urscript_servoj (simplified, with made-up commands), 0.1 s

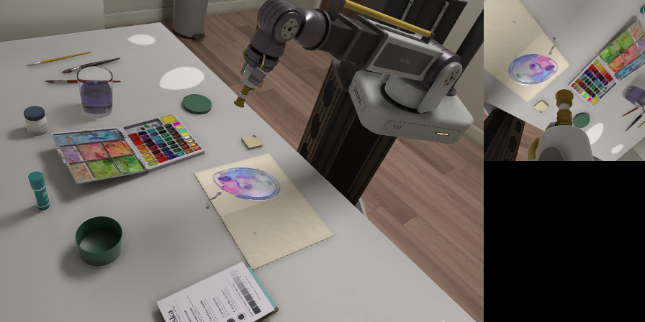R joints 61 105 64 62 0 -90 -65, 363 -553 1102, 14 -23 -96, 6 -97 24, 40. Torso joints 628. Camera 1047 -648 1583, -72 14 -68, 2 98 18
servoj([1.0574, 1.8379, 0.064, 0.062, 0.0070, -1.5696, -1.1309])
rq_move(0)
set_torso([0.628])

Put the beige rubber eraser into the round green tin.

servoj([1.0917, 1.8033, 0.042, 0.041, -0.0072, -1.5133, -0.9978])
